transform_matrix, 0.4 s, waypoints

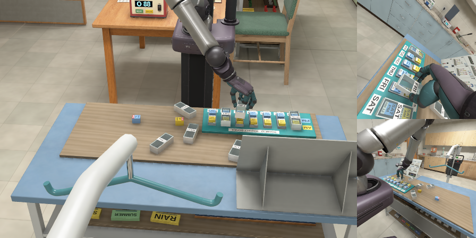R 461 217 105, 1 0 -100, 11 99 0, 33, tips 15 23 124, 23 70 125, 6 70 125, -10 43 56, -22 41 51. Base. Camera 1992 136 1037, -83 -9 -55, -11 99 0
matrix: -0.994 0.113 0.009 0.461 0.113 0.994 -0.004 0.217 -0.010 -0.003 -1.000 0.105; gripper: 0.033; thumb: 0.015 0.023 0.124; index: 0.023 0.070 0.125; middle: 0.006 0.070 0.125; ring: -0.010 0.043 0.056; little: -0.022 0.041 0.051
base: 0.000 0.000 0.000

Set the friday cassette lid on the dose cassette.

matrix: -1.000 -0.010 -0.002 0.452 -0.010 1.000 0.000 0.214 0.002 0.000 -1.000 0.090; gripper: 0.018; thumb: 0.017 0.056 0.112; index: 0.021 0.053 0.120; middle: 0.005 0.053 0.118; ring: -0.010 0.042 0.056; little: -0.021 0.041 0.051
